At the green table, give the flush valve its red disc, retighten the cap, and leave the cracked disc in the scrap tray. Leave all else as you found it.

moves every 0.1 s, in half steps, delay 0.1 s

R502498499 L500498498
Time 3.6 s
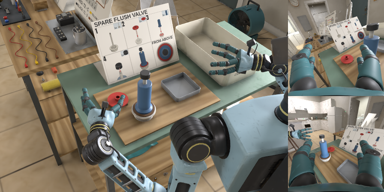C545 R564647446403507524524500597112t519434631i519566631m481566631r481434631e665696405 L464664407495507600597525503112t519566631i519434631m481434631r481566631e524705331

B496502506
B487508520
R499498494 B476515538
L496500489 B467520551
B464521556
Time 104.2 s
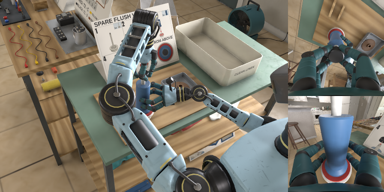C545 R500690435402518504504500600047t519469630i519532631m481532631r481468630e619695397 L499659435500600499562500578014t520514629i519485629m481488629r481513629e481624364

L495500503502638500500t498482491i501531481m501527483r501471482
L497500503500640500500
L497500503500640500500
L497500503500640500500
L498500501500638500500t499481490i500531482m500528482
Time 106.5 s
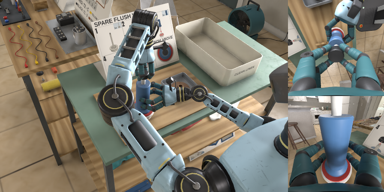C545 R500690435402518504504500600047t519469630i519532631m481532631r481468630e619695397 L498660435500600500531500405020t521517630i519481630m481489628r481515629e481626364

Lt498506501i500493501m500489501r500508501
Lt499503500i500496500m500495500r500504500
L498500500i500498500m500499500
hold
Rt499524493i500461485m500461485r500539485 Lt500502500i500498500m500499500r500502500
R500520498t499523494i500463486m500463486r500537486 L498498500
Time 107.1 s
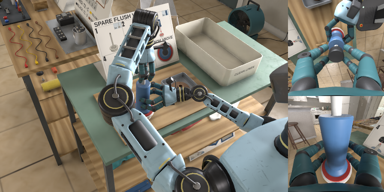C545 R500690435402518504504500600047t519469630i519532631m481532631r481468630e619695397 L498659435500600500530500405035t518526631i519474631m481474631r481526631e481625364

R500518498t499520495i500468489m500467489r500532489 L498492500t500504500i500496500m500496500r500504500
R500516498t500514497i500475493m500475493r500525493 L500472500
R500514498t500509499i500483497m500483497r500517497 L500454498502500500500t500505500i500495500m500495500r500505500
R500512498t500503499i500494499m500494499r500506499 L502448490506500501500r500504500e499464487
R500508498t500499500i500501500m500501500r500499500 L504452482510500502500t500505500i500494500m500494500r500506500e486462474
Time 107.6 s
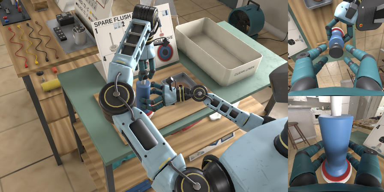C545 R500690435402518504504500600049t519468630i519533631m481532631r481468631e619695397 L498654435500600501530501405045t518531631i519470631m481470631r481530631e482624364

R500506498t500497500i500503500m500503500r500497500 L504464472514500501500
R501498496t500499500i500501500m500501500r500499500 L506474464518500502500t500505500i500494500m500494500r500506500
R501494496t500498500i500503500m500503500r500498500 L510482459520500503500t500504500
R503490497t500495500i500506500m500506500r500495500 L510486457519500505500t500505500i500494500m500495500r500506500
Rt500493500i500507500m500507500r500493500 L510488457520500503500t500504500m500496500
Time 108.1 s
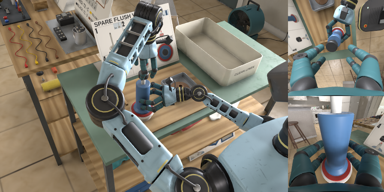C545 R499690435402519503503500600055t519465630i519536631m481535631r481465631e620695397 L499648430497599512530513405058t518537631i519463631m481463631r481537631e475619357

R509490498t500495501i500505500m500505500 L510488457520500503500t500505500i500494500m500494500r500506500
R527488498t499495501i500505500m500505500r500494500 L510488457522500503500t500504500
R550486497t499495500i500505500m500505500r500495500 L510490457521500505500t500505500i500495500m500494500r500505500
R579480496t500495500i500505500m500505500r500495500e561514492 L511490462519500505500t500504500i500496500r500504500
R600476493t500495500i500505500m500505500r500495500 L510490467516500504500
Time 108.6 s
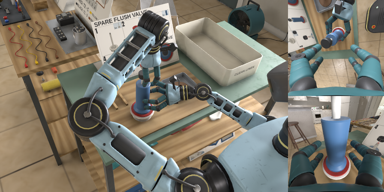C545 R506687435402519504504500600073t518455631i519544631m481544631r481456631e625696397 L501646421494595529529530409072t518544631i519456631m481456631r481544631e466620344

R612472494t500495500i500505500m500505500r500495500 L507494479
R612472494t500496500i500505500m500505500r500495500
R596476494t500497500
R573482495 L501500496500500500500
R544488496
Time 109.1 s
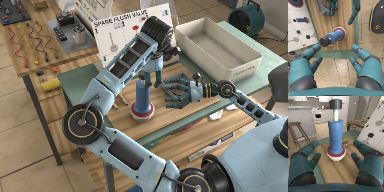C545 R526683434402519504504500600083t519450631i519550631m481549631r481450631e641697395 L501645419493594533529534410075t518545631i519455631m481455631r481545631e465620342

Rm500501500
hold
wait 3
L502498499
L505498497
hold
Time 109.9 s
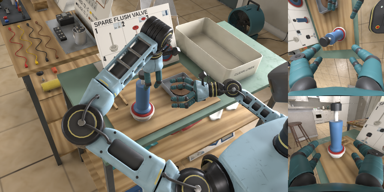C545 R529682434402519503504500600084t519450631i519550631m481550631r481450631e646697395 L501645418493594533529534410075t518545631i519455631m481455631r481545631e464620342

hold
hold
hold
hold
hold
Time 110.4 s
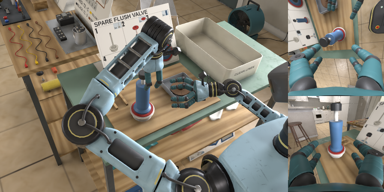C545 R529682434402519503503500600084t519450631i519550631m481550631r481450631e646697395 L502645418493594533529534410075t518545631i519455631m481455631r481545631e464620342

hold
hold
hold
hold
hold
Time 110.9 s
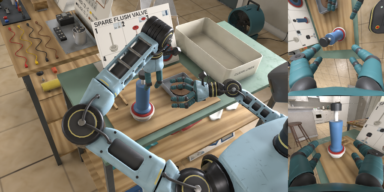C545 R529682434402519503503500600084t519450631i519550631m481550631r481450631e646697395 L502645418493594533529534410075t518545631i519455631m481455631r481545631e464620342

done
